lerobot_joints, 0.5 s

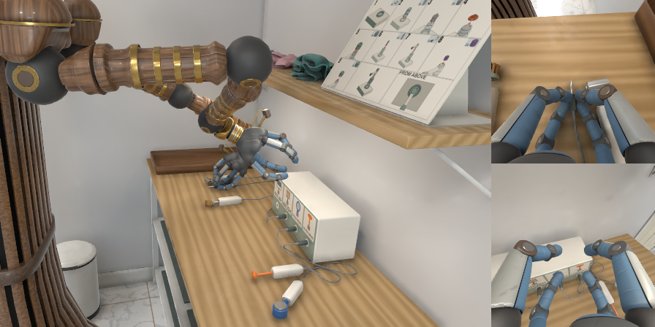R joints 12 99 -121 115 -149 95 85, 740 -5 1117, 87 -21 -45, -48 -61 -63, 65, tips 0 -42 179, 43 0 179, 0 42 179, -42 0 179. L joints 42 69 -112 36 94 -100 -45, 597 541 822, -64 -2 -77, -57 68 46, 18, tips 0 18 176, 15 0 175, 3 -19 177, -20 3 177. Torso joints 440. Base. Camera 337 -1202 1559, 20 92 -34, 98 -20 5
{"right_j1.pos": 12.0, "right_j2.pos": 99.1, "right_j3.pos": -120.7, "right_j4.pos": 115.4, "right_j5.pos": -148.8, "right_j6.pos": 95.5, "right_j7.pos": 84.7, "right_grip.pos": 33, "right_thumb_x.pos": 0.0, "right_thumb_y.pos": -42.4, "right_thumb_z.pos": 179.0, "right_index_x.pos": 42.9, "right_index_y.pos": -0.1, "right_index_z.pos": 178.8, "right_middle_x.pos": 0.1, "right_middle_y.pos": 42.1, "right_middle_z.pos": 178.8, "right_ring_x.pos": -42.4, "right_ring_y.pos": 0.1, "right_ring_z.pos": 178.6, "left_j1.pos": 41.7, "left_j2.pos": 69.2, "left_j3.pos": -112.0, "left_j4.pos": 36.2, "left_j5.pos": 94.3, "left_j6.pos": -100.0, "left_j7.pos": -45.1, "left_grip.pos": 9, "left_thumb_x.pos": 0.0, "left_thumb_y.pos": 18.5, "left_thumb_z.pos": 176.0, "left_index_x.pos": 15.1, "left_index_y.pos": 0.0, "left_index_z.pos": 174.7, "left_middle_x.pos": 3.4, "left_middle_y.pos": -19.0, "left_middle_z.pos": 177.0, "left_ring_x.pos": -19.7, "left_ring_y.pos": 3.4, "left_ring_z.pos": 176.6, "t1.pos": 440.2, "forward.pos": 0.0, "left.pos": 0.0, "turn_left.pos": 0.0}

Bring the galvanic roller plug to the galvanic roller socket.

{"right_j1.pos": 12.0, "right_j2.pos": 99.1, "right_j3.pos": -120.8, "right_j4.pos": 115.4, "right_j5.pos": -148.9, "right_j6.pos": 95.5, "right_j7.pos": 84.8, "right_grip.pos": 33, "right_thumb_x.pos": 0.0, "right_thumb_y.pos": -42.6, "right_thumb_z.pos": 179.0, "right_index_x.pos": 42.2, "right_index_y.pos": -0.3, "right_index_z.pos": 178.6, "right_middle_x.pos": 0.2, "right_middle_y.pos": 42.4, "right_middle_z.pos": 178.9, "right_ring_x.pos": -42.2, "right_ring_y.pos": 0.3, "right_ring_z.pos": 178.6, "left_j1.pos": 45.3, "left_j2.pos": 72.9, "left_j3.pos": -112.8, "left_j4.pos": 44.6, "left_j5.pos": 96.1, "left_j6.pos": -101.5, "left_j7.pos": -41.0, "left_grip.pos": 2, "left_thumb_x.pos": 0.0, "left_thumb_y.pos": 18.5, "left_thumb_z.pos": 176.0, "left_index_x.pos": 15.3, "left_index_y.pos": 0.0, "left_index_z.pos": 175.1, "left_middle_x.pos": -0.5, "left_middle_y.pos": -14.5, "left_middle_z.pos": 174.8, "left_ring_x.pos": -15.1, "left_ring_y.pos": -0.1, "left_ring_z.pos": 174.4, "t1.pos": 440.6, "forward.pos": 0.0, "left.pos": 0.0, "turn_left.pos": 0.0}
